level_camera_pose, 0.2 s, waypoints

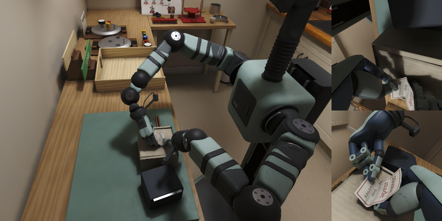R -7 669 585, 44 90 7, 16 0 -99, 12, tips 13 22 104, 13 58 105, 5 37 62, -8 34 56. L 35 662 578, -64 41 64, -69 -68 -25, 0, tips 14 -35 104, 16 -42 105, 6 -38 53, -9 -36 46. Base. Camera 1619, 3 66 75, 100 -5 0
R498667396544590507516500401012t500500500i500500500m500500500r500500500 L509665395436541564431432475000t500500500i500500500m500500500r500500500 B500500500

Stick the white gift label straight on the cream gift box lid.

R498668397544589507516500401018t498495501i500502500m499500500 Lt503489496i500511495m500500501
